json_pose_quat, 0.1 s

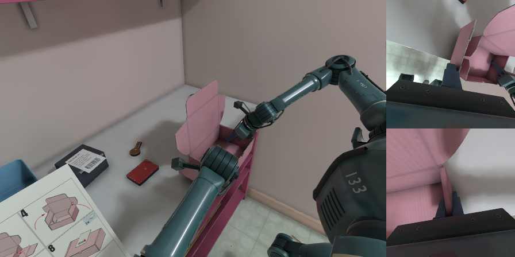R 510 -217 806, 60 4 -80, 9 -100 2, 9. L 415 84 876, 39 -33 -86, 15 -90 41, 0. Base. Camera 181 413 1359, 52 -62 -58, -78 -63 -2
{"right": {"position": [0.510, -0.217, 0.806], "rotation": [0.003, -0.947, -0.049, -0.318], "gripper": 0.009}, "left": {"position": [0.415, 0.084, 0.876], "rotation": [0.193, 0.957, 0.117, 0.182], "gripper": 0.000}, "base": [0.000, 0.000, 0.000]}

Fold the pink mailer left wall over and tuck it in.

{"right": {"position": [0.510, -0.218, 0.799], "rotation": [-0.002, -0.945, -0.052, -0.323], "gripper": 0.000}, "left": {"position": [0.418, 0.101, 0.863], "rotation": [0.213, 0.940, 0.122, 0.235]}}
